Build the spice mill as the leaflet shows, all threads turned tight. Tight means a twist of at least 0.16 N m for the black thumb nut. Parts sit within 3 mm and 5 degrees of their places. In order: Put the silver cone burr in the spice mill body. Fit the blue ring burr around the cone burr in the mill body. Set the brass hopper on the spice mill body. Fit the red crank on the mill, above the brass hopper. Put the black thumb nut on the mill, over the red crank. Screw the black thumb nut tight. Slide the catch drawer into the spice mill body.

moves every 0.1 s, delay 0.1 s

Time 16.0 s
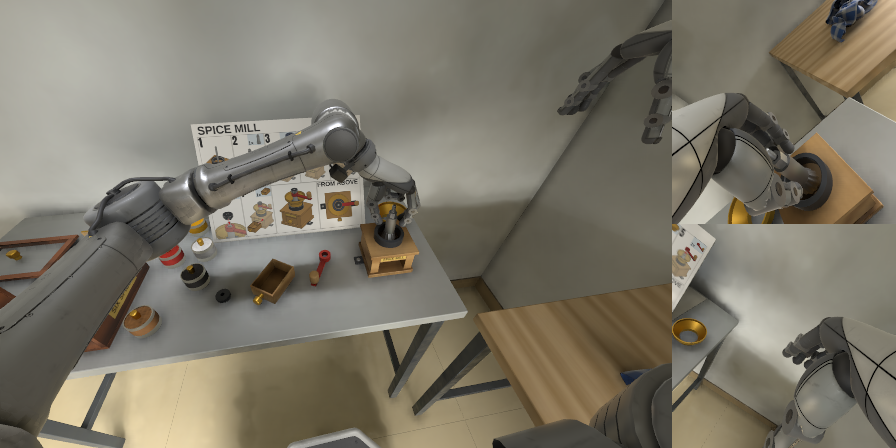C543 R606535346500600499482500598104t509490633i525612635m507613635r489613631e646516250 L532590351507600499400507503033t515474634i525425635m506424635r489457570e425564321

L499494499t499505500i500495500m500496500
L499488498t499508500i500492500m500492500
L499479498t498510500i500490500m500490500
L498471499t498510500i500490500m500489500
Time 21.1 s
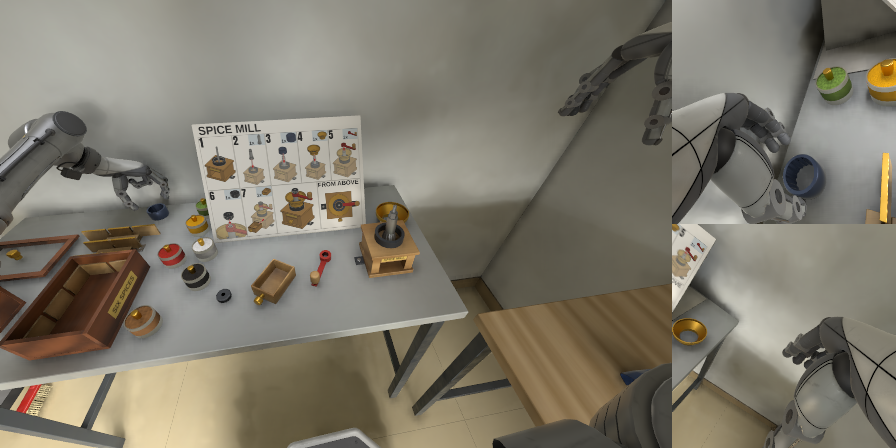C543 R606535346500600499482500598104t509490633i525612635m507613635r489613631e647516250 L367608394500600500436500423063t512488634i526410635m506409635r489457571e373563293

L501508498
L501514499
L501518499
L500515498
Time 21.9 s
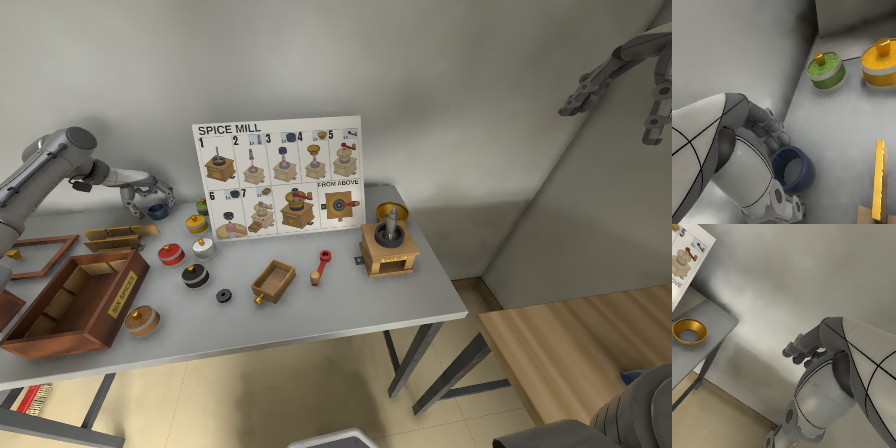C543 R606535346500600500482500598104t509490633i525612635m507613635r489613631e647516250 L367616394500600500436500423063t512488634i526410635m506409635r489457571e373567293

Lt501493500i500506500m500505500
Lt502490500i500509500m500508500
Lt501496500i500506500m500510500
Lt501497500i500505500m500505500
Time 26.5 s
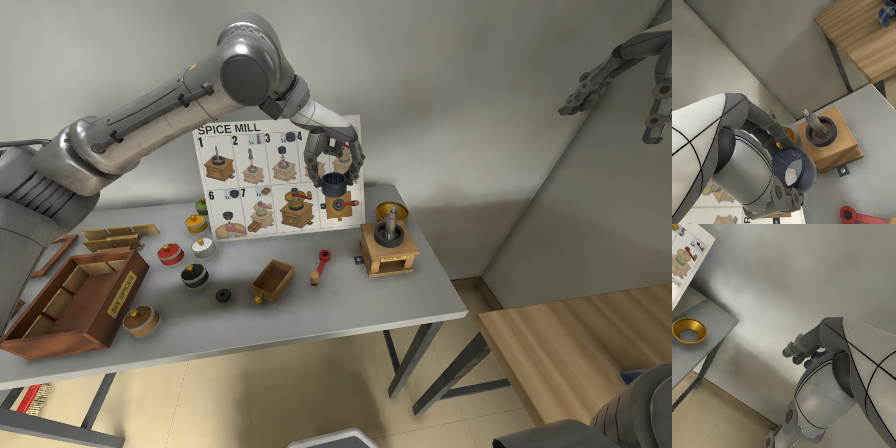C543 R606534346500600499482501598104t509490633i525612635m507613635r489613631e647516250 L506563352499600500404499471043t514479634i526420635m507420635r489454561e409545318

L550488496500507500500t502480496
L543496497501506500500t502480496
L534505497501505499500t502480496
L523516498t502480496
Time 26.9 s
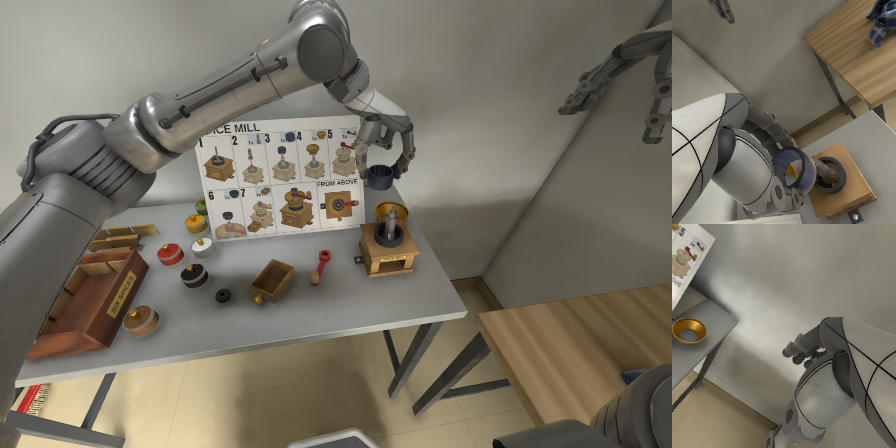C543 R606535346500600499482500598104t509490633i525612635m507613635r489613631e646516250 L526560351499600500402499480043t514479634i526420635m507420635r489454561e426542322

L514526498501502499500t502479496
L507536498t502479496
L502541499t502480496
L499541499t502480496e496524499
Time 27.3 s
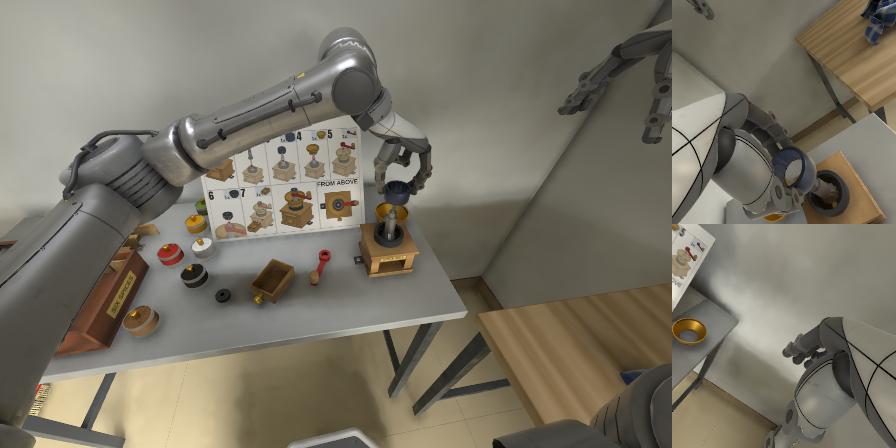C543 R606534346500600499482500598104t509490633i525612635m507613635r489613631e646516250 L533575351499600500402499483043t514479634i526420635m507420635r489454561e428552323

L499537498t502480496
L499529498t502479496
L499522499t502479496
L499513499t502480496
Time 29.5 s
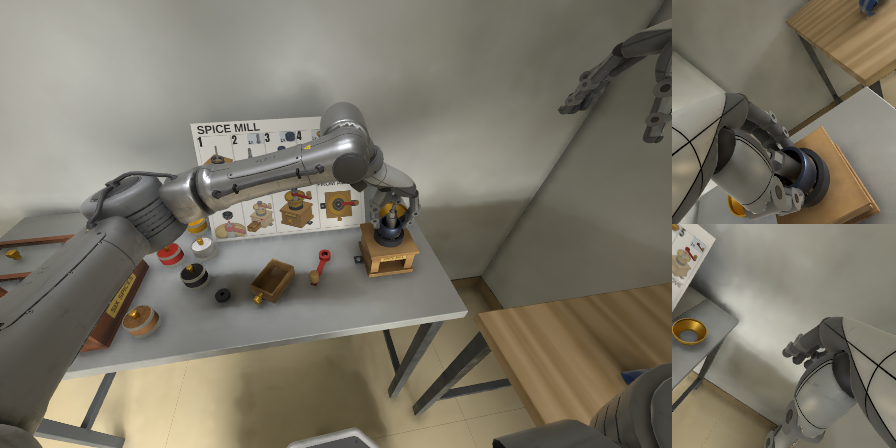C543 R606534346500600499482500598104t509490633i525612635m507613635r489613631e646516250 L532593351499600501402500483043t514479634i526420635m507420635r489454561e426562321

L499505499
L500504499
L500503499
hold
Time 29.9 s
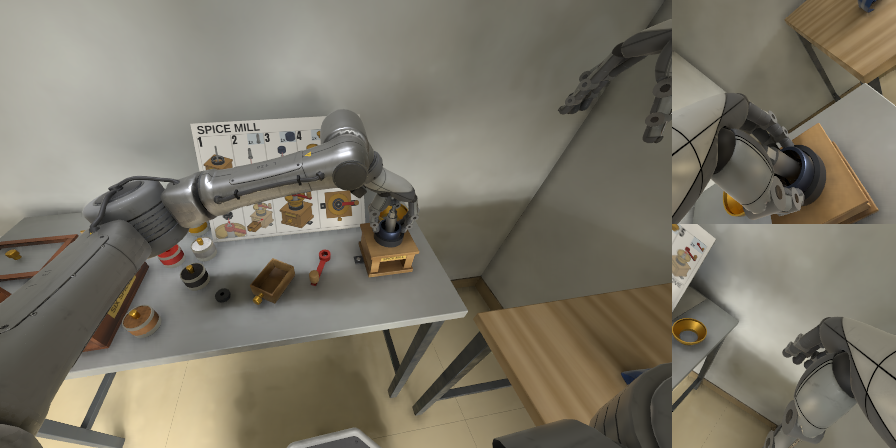C543 R606534346500600500482500598104t509490633i525612635m507613635r489613631e646516250 L532595351500600501402500483043t514479634i526420635m507420635r489454561e426563321

hold
Lt502484497i499507499m500508498
Lt501495499i500502499m500503499
Lt500501500i500499500m500499500
hold
Li500499500m500499500
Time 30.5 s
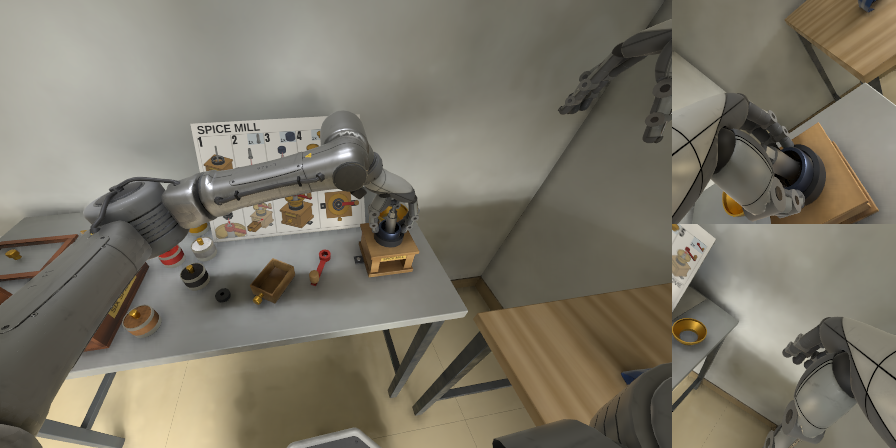C543 R606534346500600499482500598104t509490633i525612635m507613635r489613631e646516250 L532595351500600501402500483047t513482634i526419635m507419635r489454561e426563321

Lt500500499i500499500m500499500
Lt500502500i500497500m500497500
Lt499506500i500492500m500492500r500501503
Lt499505500i499493500m500492500r500501506
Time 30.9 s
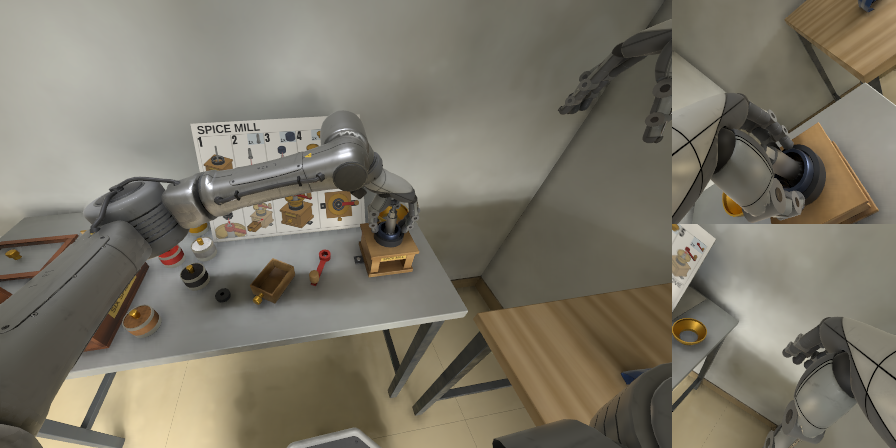C543 R606534346500600499482500598104t509490633i525612635m507613635r489613631e646516250 L532595351500600501402500483053t513484634i526415635m507415635r489454561e426563321

Lt500502500i499497500m500493500r500501506
Lm500499500r500501506
L499495499t499503500i500497500m500498500r500502505
L499490500t499507500i500493500m500495500r500501503
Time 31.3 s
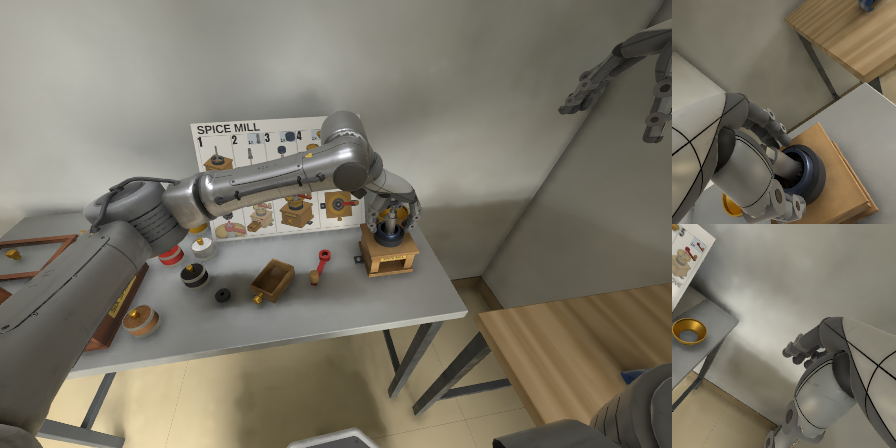C543 R606534346500600499482500598104t509490633i525612635m507613635r489613631e646516250 L532595351500600501402500483061t512487634i525411635m507410635r489456570e426563321

L500486504500498500500t498510500i500490500m500492500
L502486510500496500500t498510500i500490500m500490500
L505491519500494500500t498510500i500490500m500490500
L508497528500492500500t498510500i500492501m500489500
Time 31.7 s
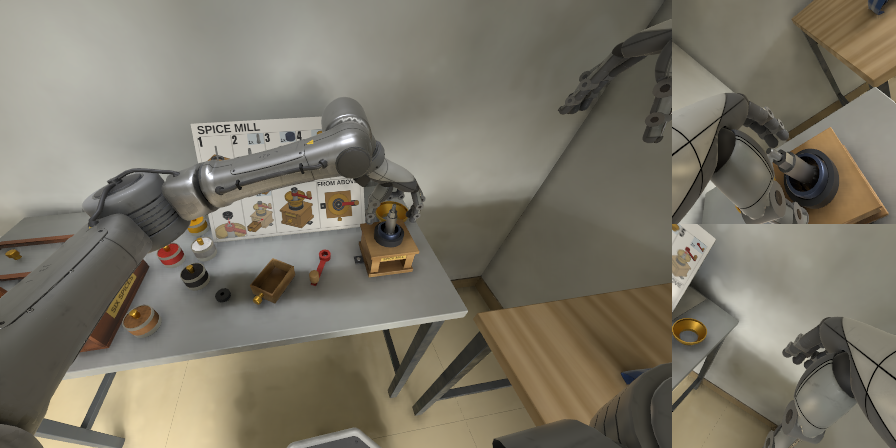C543 R606534346500600500482500598104t509490633i525612635m507613635r489613631e646516251 L534590357499600501403500476089t510502634i526396636m507396635r489456571e428560322

L510506537500489500500t498510499i500491500m500489500
L511515543500487499500i500493499m500493500
L511520544500486499500
L510522540501487499500
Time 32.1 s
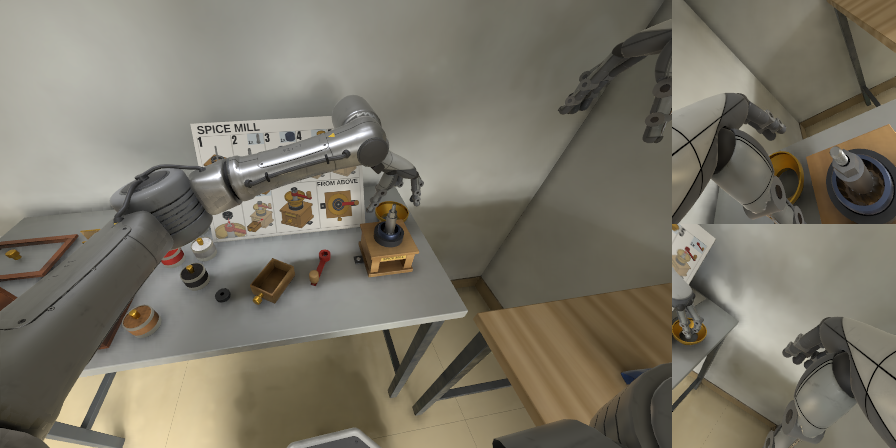C543 R606534346500600499482500598104t509490633i525612635m507613635r489613631e646516250 L538595373500600499408499461104t509510633i526388635m507387635r489456571e439560323

L508520531502490500500
L505516522502492500500
L503510513501495499500
L501507505
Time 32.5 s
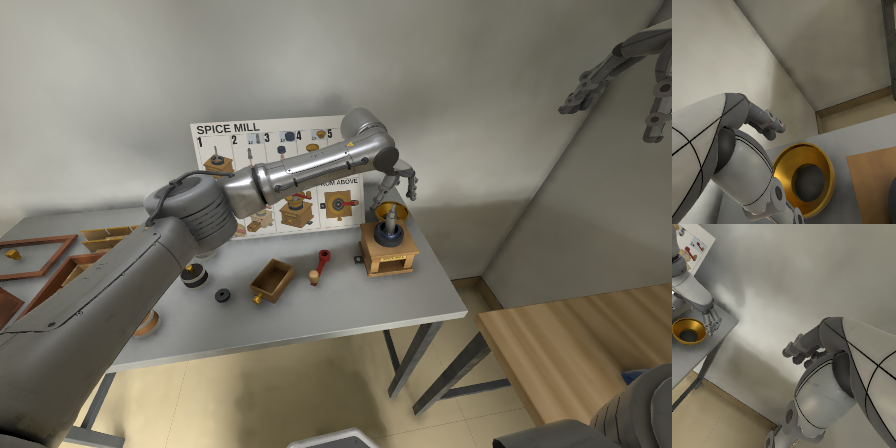C543 R606534346500600499482500598104t509490633i525612635m507613635r489613631e646516250 L541603383500600499413500451104t509510633i526388635m507387635r489456571e447563322

L499503501501499500500
L499501499
hold
hold
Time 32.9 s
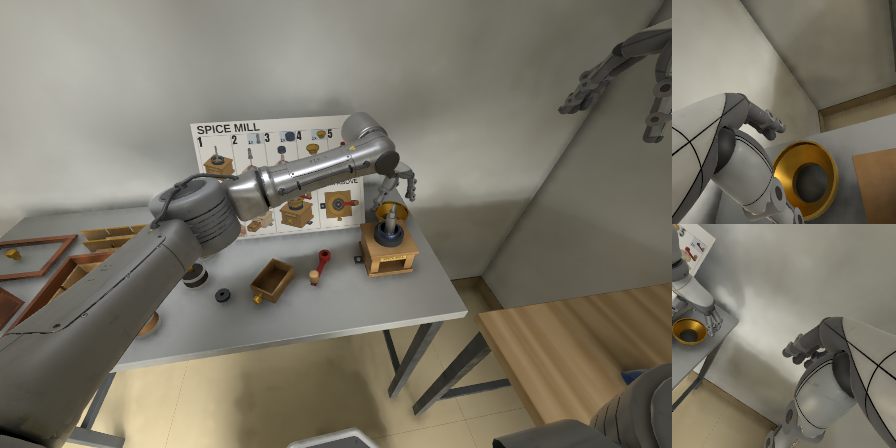C543 R606534346500600500482500598104t509490633i525612635m507613635r489613631e646516250 L541604384500600500413500450104t509510633i526388635m507387635r489456571e447563322

L499502499
L499507499
L500513499
L500516498
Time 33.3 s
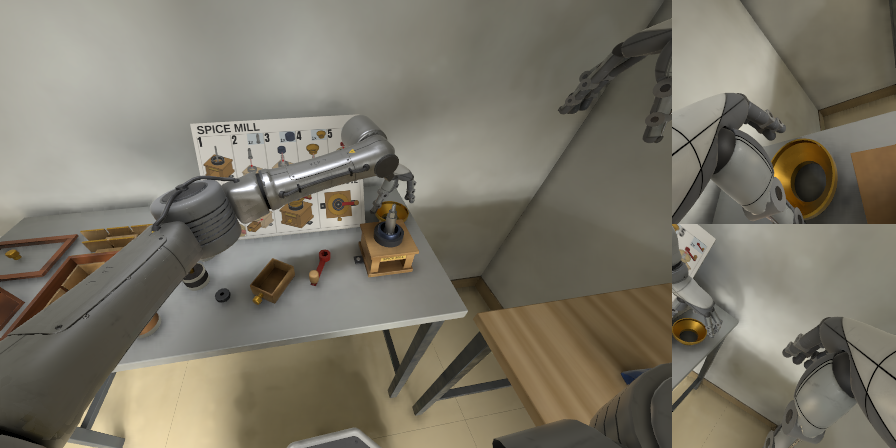C543 R606534346500600499482500598104t509490633i525612635m507613635r489613631e646516250 L542608384500600500413500450104t509510633i526388635m507387635r489456571e447565322

L499513498
L499507499
hold
L499500499
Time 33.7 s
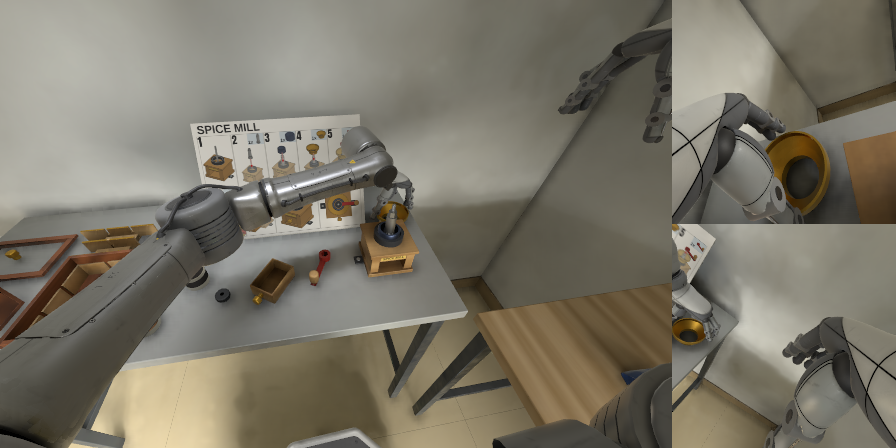C543 R606534346500600499482500598104t509490633i525612635m507613635r489613631e646516250 L542611384500600500413500450104t509510633i526388635m507387635r489456571e448568322

Lt501497501i500502501m500502500
Lt501493501i500505501m500505500
Lt502490501i500508501m500508500
Lt501491500i500509500m500510500
Lt500503499i500502499m500505500
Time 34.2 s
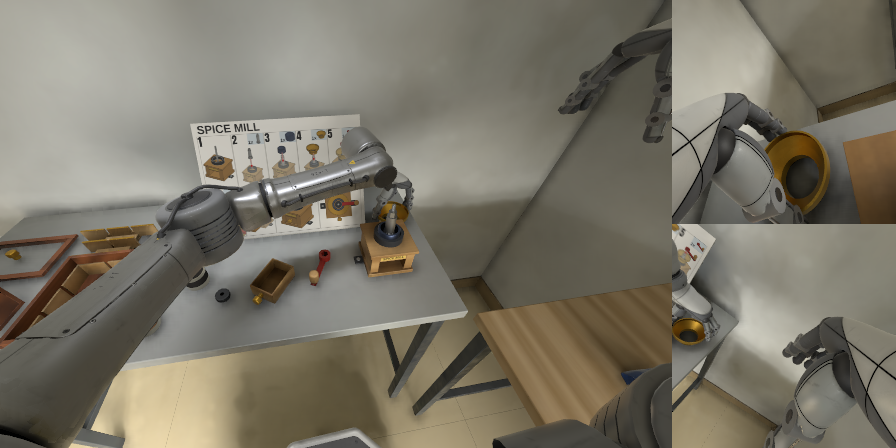C543 R606534346500600499482500598104t509490633i525612635m507613635r489613631e646516250 L541611384500600500413500450089t510501634i526396636m507396635r489456571e447568322

Lt500501500i500498500m499500500
Lt501483501i500504501m500506500r500500499
Lt502465500i499516502m500516499r500500497
Lt503455496i499522501m500523498r500500497
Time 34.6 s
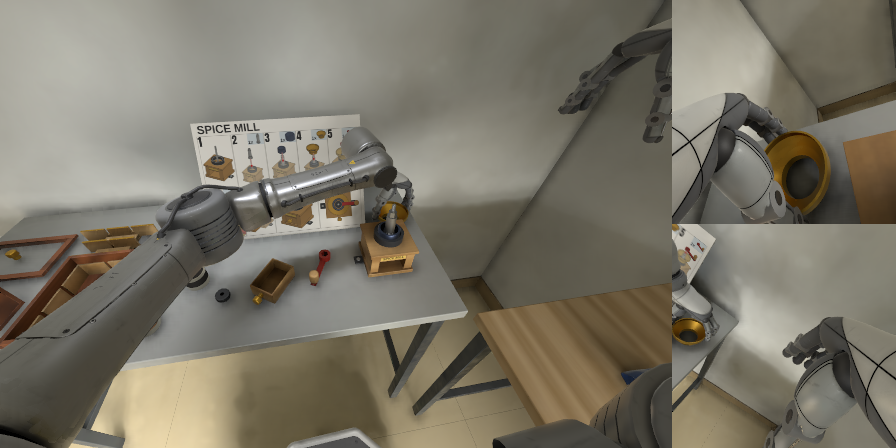C543 R606534346500600499482500598104t509490633i525612635m507613635r489613631e646516250 L541611384500600500413500450087t510499634i526396636m507397635r489456570e447568322

Lt502458496i498522501r500500497
Lt502457495m500523497r500500497
Lt502457495r500500497
Lt502457495r500499497
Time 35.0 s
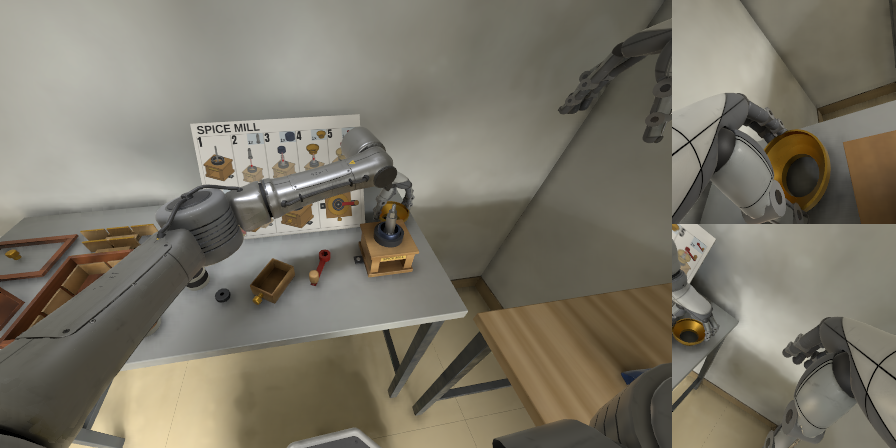C543 R606534346500600499482500598104t509490633i525612635m507613635r489613631e646516250 L541611384500600500413500450085t511498634i526397636m507398635r489456566e447568322

L499498498t502458495r500499497
L499494498t502458495r500499497e502494501
L499488498t502458495r500499497
L499479497t502458495
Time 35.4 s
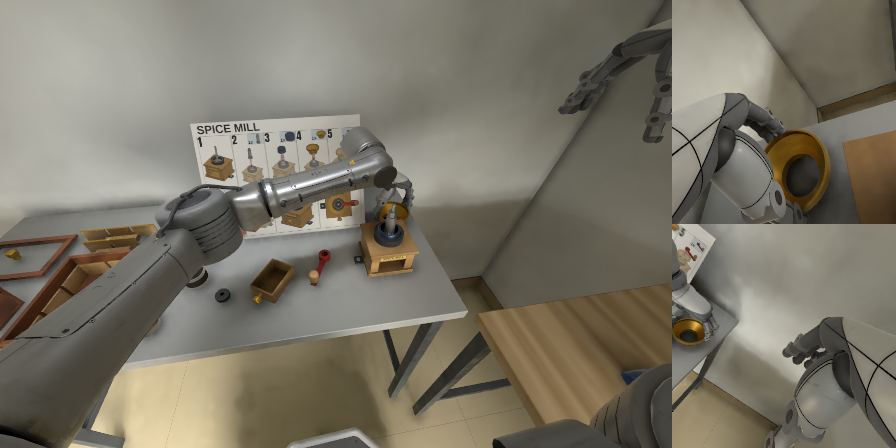C543 R606534346500600499482500598104t509490633i525612635m507613635r489613631e646516250 L541610384500600500414500450085t511498634i526397636m507398635r489455561e447566322

L499471494t502458495r500499499
L497462489500501500500t502458495r500499499
L495457484500502500500t502458495
L493454478500504500500t502458495
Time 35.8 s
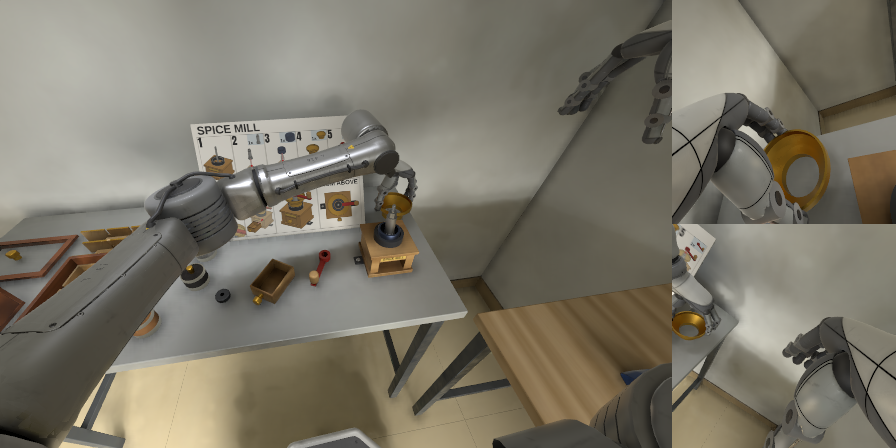C543 R606535346500600499482500598104t509490633i525612635m507613635r489613631e646516250 L541598381500600500413500451085t511498634i526397636m507398635r489454560e444559323

L491454473500506500500t502458495
L491455468500508500500t502458495e484477501
L491456466499510500500t502458495e485476500
L490455466499512500500t502458495
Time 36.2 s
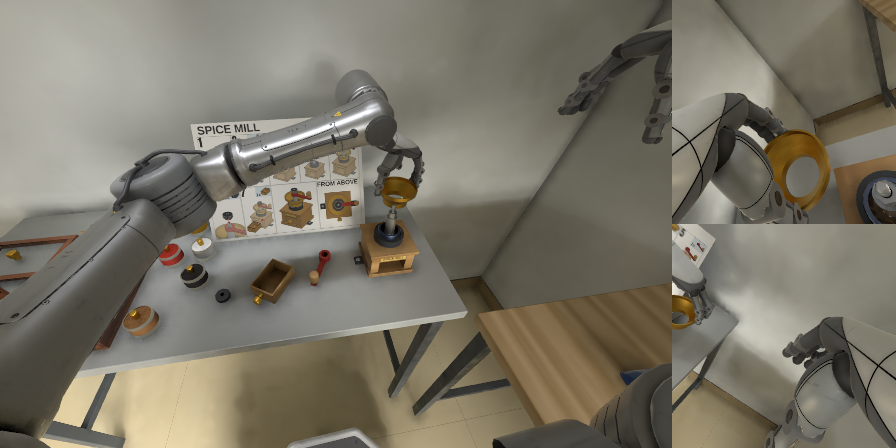C543 R606534346500600499482500598104t509490633i525612635m507613635r489613631e646516250 L537579370500600501409501459085t511498634i526397636m507398635r489454560e436550323

L490457466499513500500t502458495
L491464468499512500500t501458496
L492474472499510500500t501459496
L494489478499508500500t501458496
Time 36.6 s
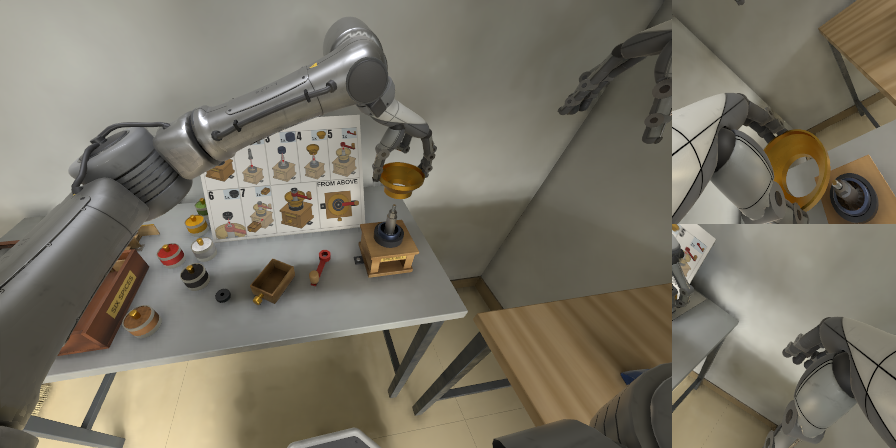C543 R606534346500600499482500598104t509490633i525612635m507613635r489613631e646516250 L533562356500600501403501476085t511498634i526397636m507398635r489454560e431543323

L496504484499506500500t501458495
L497521490499504500500t501457495
L498533494t501457495
L498537497t501458495
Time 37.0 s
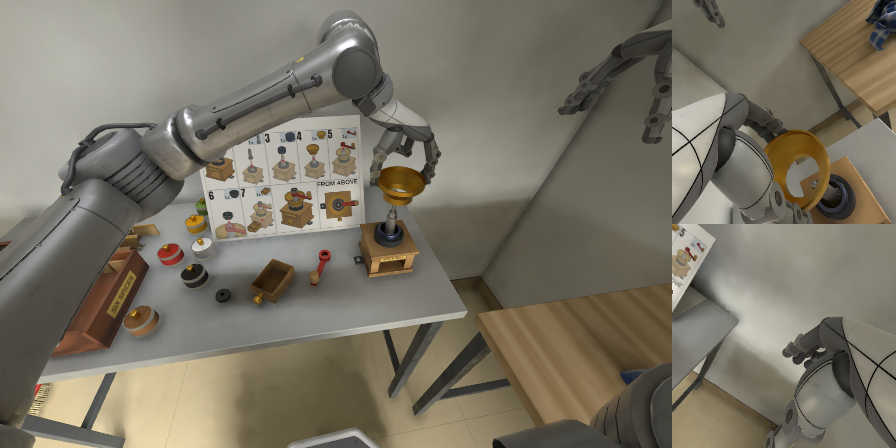C543 R606534346500600499482500598104t509490633i525612635m507613635r489613631e646516250 L532568351500600500402500483085t511498634i526397636m507398635r489454560e429549323

L499535498t501458495
L499528499t501458495
L499521498t501458495
L499512499t501458495
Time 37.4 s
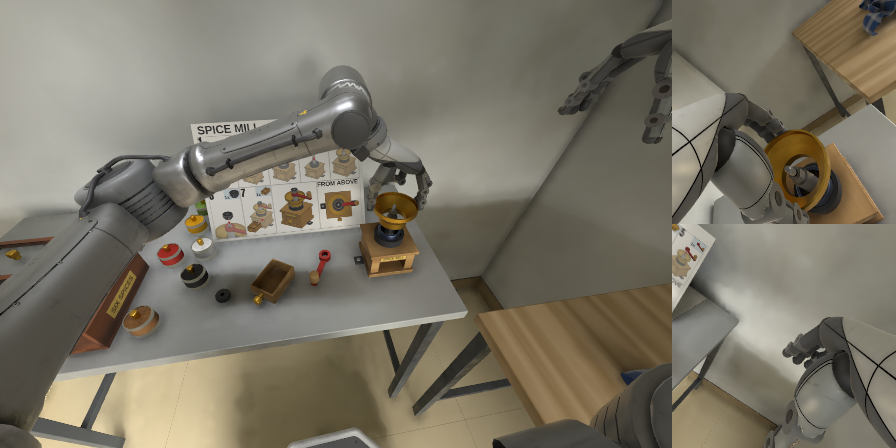C543 R606534346500600499482500598104t509490633i525612635m507613635r489613631e646516250 L532583351500600500402500483085t511498634i526397636m507398635r489454560e427558322

L499506499t501458495
L500502499t501458496
Lt501458496
Lt501458496
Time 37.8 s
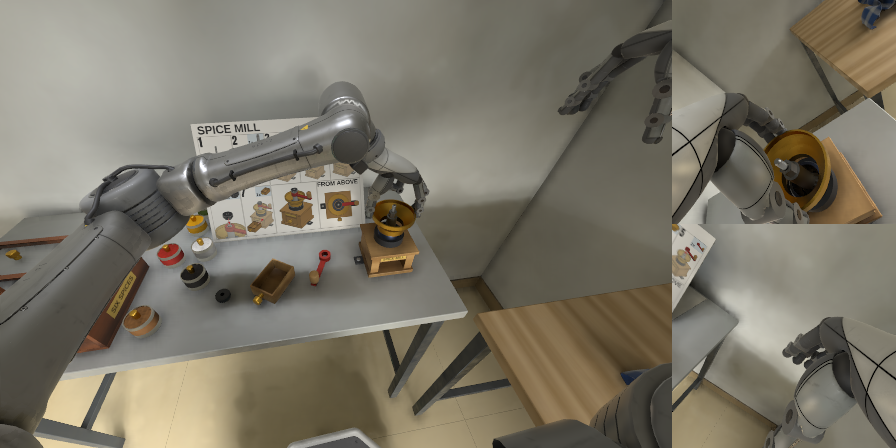C543 R606534346500600499482500598104t509490633i525612635m507613635r489613631e646516250 L532585351500600500402500483085t511498634i526397636m507398635r489454560e427559322

Lt501458495
Lt501457495
L498499499t501457495
Lt501458495
L498501499500500501500t501458495
L498503499t501458495
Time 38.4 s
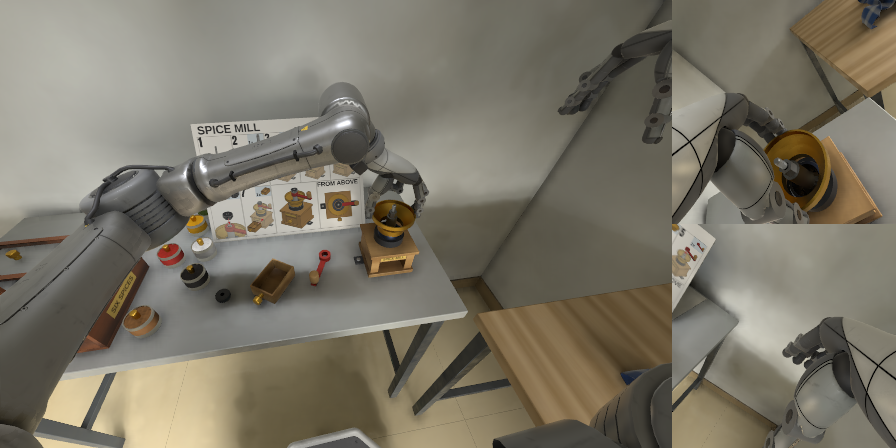C543 R606534346500600499482500598104t509490633i525612635m507613635r489613631e646516250 L532585351500600500402500483085t511498634i526397636m507398635r489454560e427559322

L499505499t501458495
L499506499t501458496
L499505499t501458496
L499503499t501458496
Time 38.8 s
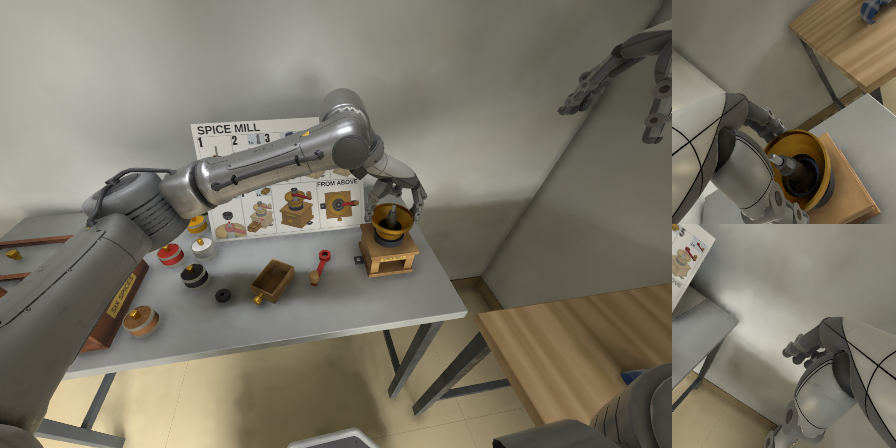C543 R606534346500600499482500598104t509490633i525612635m507613635r489613631e646516250 L532588351499600500402499483085t511498634i526397636m507398635r489454560e427561322

Lt501458495
Lt501457495
Lt501457495
Lt501458495
Lt500468498i499516501m500517499
Lt500489501i499505501m500506500
Lt500501500i500499500m500499500
hold
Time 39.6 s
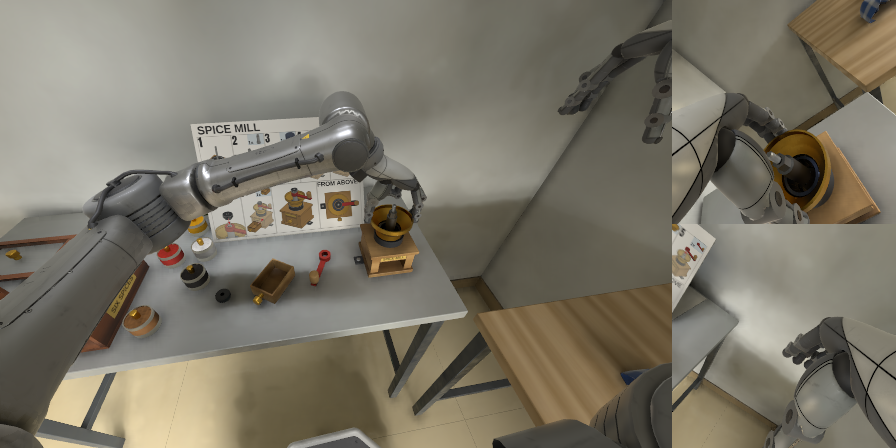C543 R606534346500600499482500598104t509490633i525612635m507613635r489613631e646516250 L532588351500600500402499483089t510501634i526396636m507396635r489454560e427561322

Li500499500m500499500
Lt500499500i500499500m500499500
Lt500501500i500497500m500497500
Lt499506500i499496500m500493500r500501503
Lt499508499i499495499m500494500r500501506
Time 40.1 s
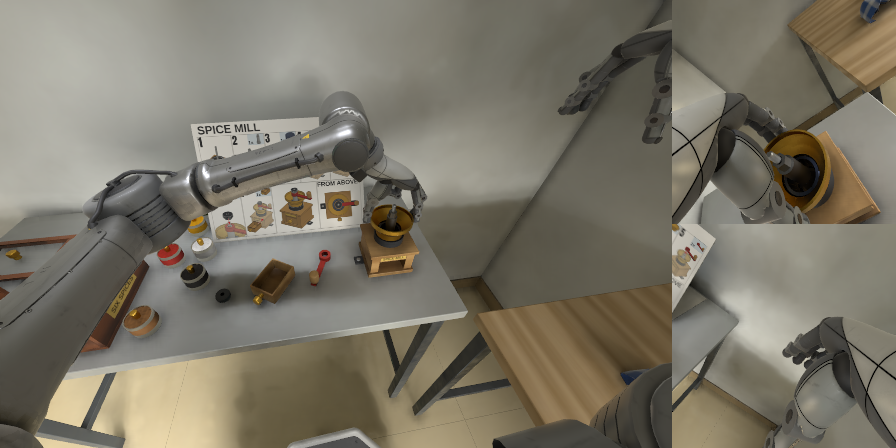C543 R606534346500600499482500598104t509490633i525612635m507613635r489613631e646516250 L532588351500600500402499483099t509506634i526391636m507391635r489454562e427561322

Lt499505500m500497500r500501507
Lr500501506
L499495499r500501505
L499490498r500501504
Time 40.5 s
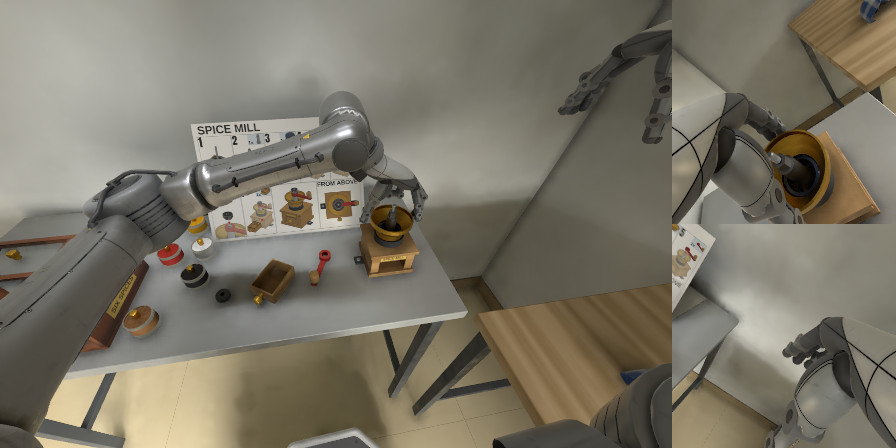C543 R606534346500600499482500598104t509490633i525612635m507613635r489613631e646516250 L532588351499600500402499483103t509509633i525389635m507389635r489456569e427561322

L498482498r500501502
L497476499t500497501i500503501m500501500
L491472499500501500500t501494501i500507501m500505500
L483473499t501491500i500510500m500508500
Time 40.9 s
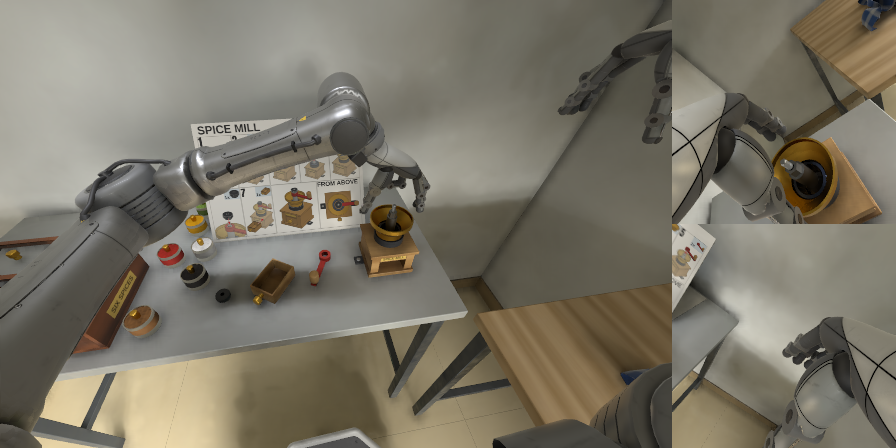C543 R606534346500600499482500598104t509490633i525612635m507613635r489613631e646516250 L529577351500600500401500483094t510504634i525395636m507392635r489457571e426555322

L473477499500502500500t502490500i500510500m500510500e481486497
L465484498500503500500t501492499i500509499m500510500
L457493498500503500500t501492500i500509500m500511500
L452500499500504500500t501491500i500510500m500511500
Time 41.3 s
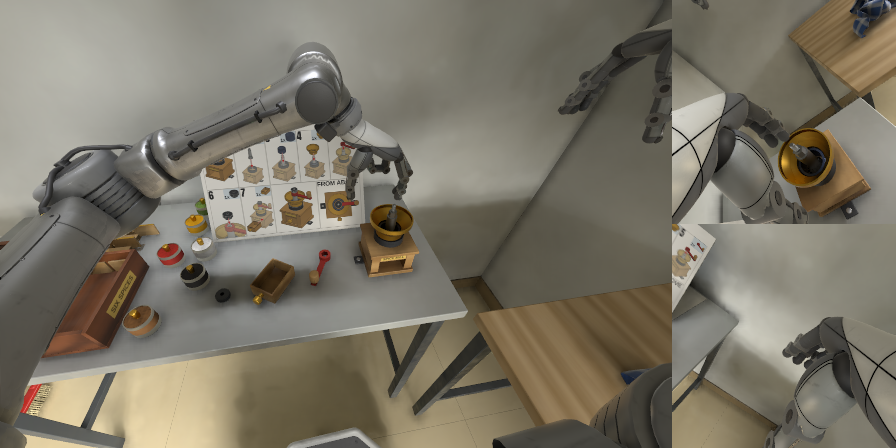C543 R606534346500600500482500598104t509490633i525612635m507613635r489613631e646516251 L514572351500600500401500487069t512493634i525408635m507406635r489457571e415552320

L453506499500504500500t502490500i500511500m500511500
L457512498499504500500t502490500i500511500m500510500
L465521498499504500500t502491500i500504500m500505500
L474529499500504500500t500497500i500504500m500505500
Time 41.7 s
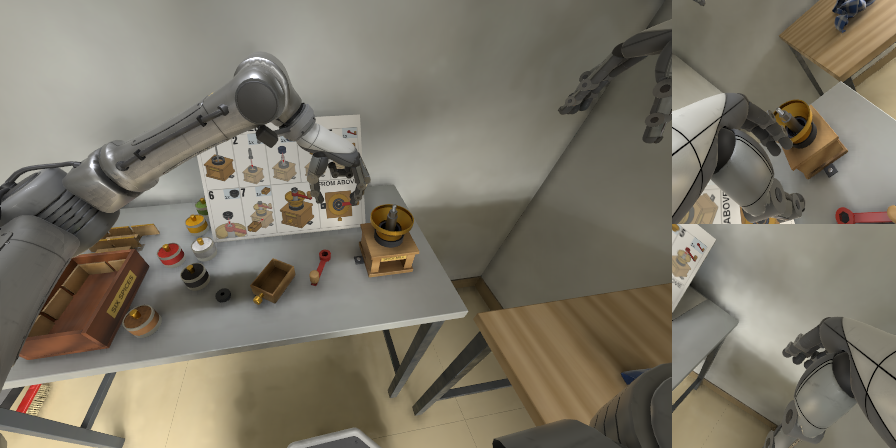C543 R606534346500600500482500598104t509490633i525612635m507613635r489613631e647516250 L499577351501600500400501493048t513482634i525418636m507417635r489457571e401558314

L484537499500504501500t500497500i500502500
L492543499500504501500t500497500i500503500
L497545499500504500500t501485498i500508499m500507498r500500498
L499543498500503500500t500499500i501500500m500501500r500500501
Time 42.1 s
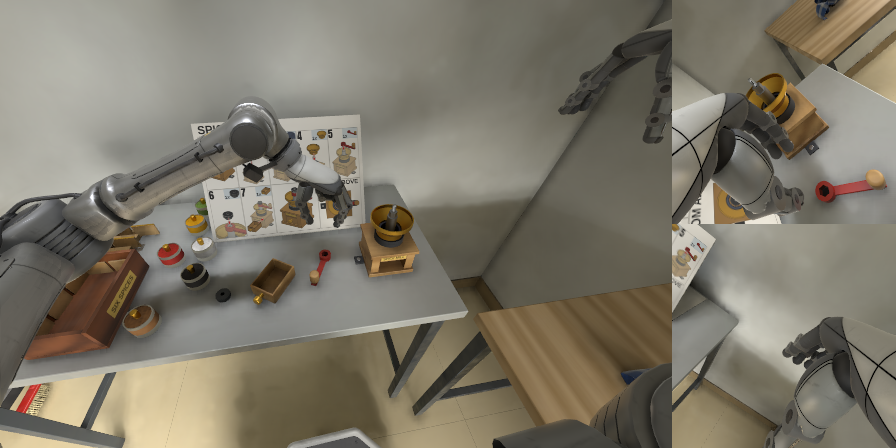C543 R606534346500600499482500598104t509490633i525612635m507613635r489613631e647516250 L495595351500600500400500498037t514475634i525423635m507422635r489457571e397569311

L499535499500502500500i500497500r500500501
L499526499500502500500m500497501
L499517499
L500510498
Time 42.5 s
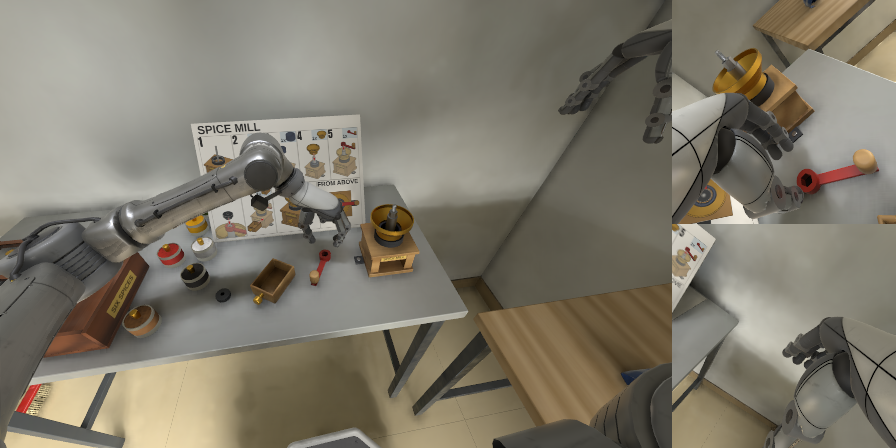C543 R606534346500600499482500598104t509490633i525612635m507613635r489613631e647516250 L495608351500600500400500501041t514478634i525420635m507421635r489457571e398576309

hold
L499500499
hold
hold
L500501499
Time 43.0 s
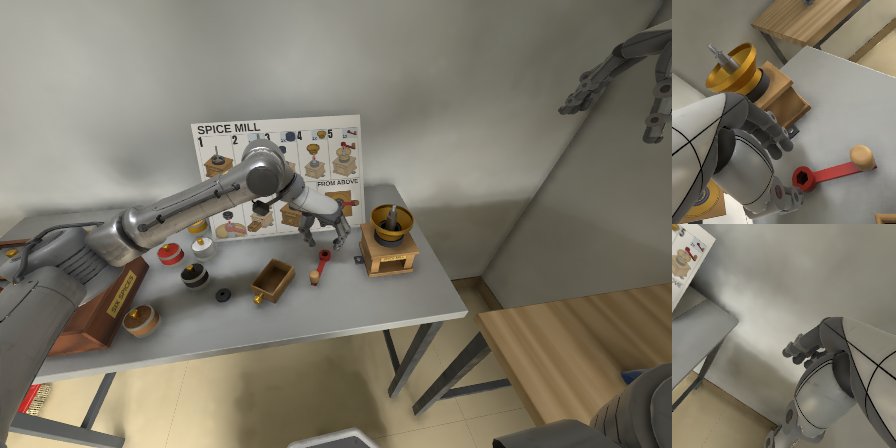C543 R606534346500600499482500598104t509490633i525612635m507613635r489613631e647516250 L495608351500600500400500501041t514478634i525420635m507421635r489457571e397577309

L500505499
L499511499
L499516499
L499518499
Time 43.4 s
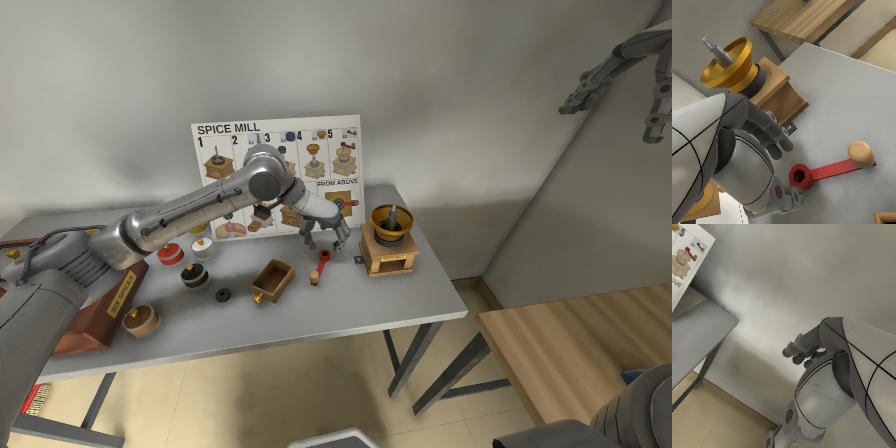C543 R606534346500600499482500598104t509490633i525612635m507613635r489613631e647516250 L495614351500600500400500501041t514478634i525420635m507421635r489457571e398580308

L499516499
L500510499501501500500
L500505499
hold
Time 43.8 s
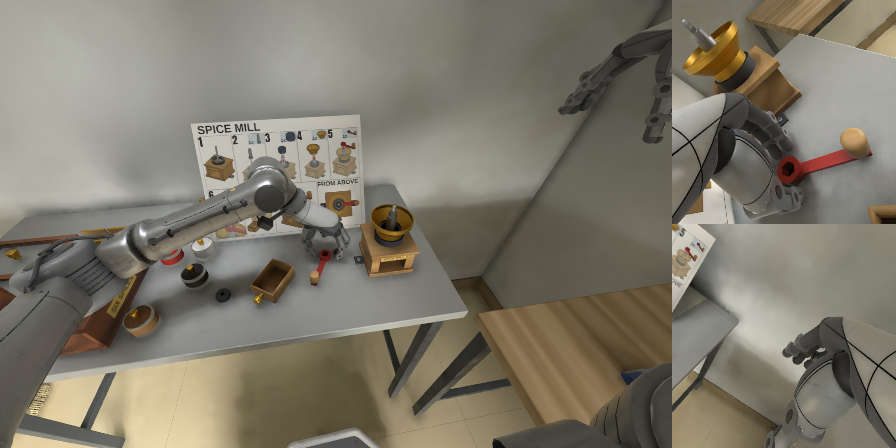C543 R606534346500600499482500598104t509490633i525612635m507613635r489613631e647516250 L495618351500600500400500502041t514478634i525420635m507421635r489457571e398582307

L499500499
Lt500497500i500501500m500502500
Lt501494500i500505500m500505500
Lt501491500i500508500m500509500
Lt502490500i500510500m500510500
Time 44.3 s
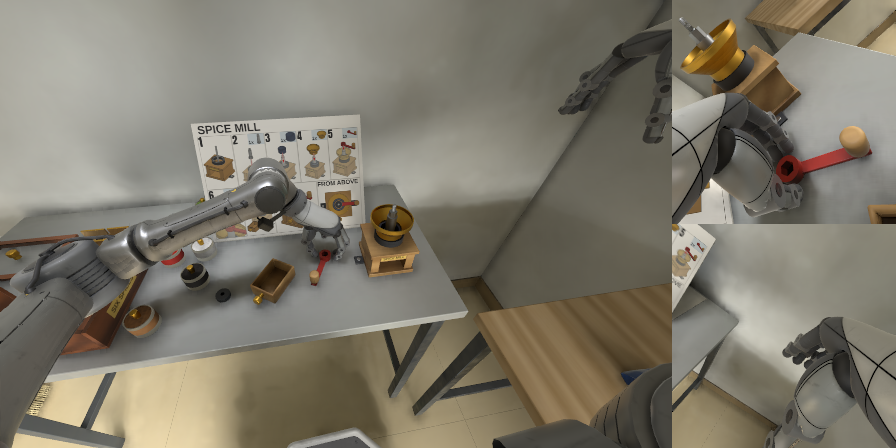C543 R606534346500600499482500598104t509490633i525612635m507613635r489613631e647516250 L495618351500600500400500502031t515472634i525425635m507426636r489457571e398582307

Lt501491500i500511500m500505500
Lt500501500i500501500m500501500
Lt501486496i499505498m500507497r500500498
Lt503471488i498512495m499514493r500500497
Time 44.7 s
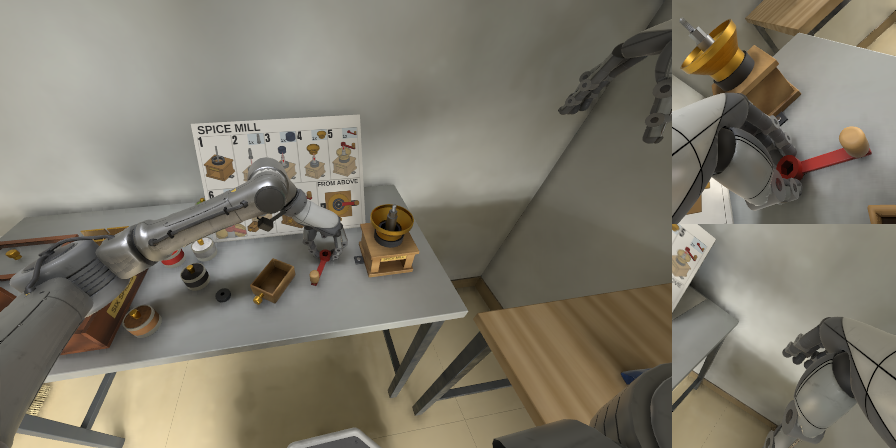C543 R606534346500600499482500598104t509490633i525612635m507613635r489613631e647516250 L495618351500600500400500502023t515469634i526430636m507430636r489457571e398582307

Lt505461482i497518493m499519491r500500497
Lt504463483m499519491r500500497
Lt504464483i497519493m499521490r500500497
Lt504464483r500500497
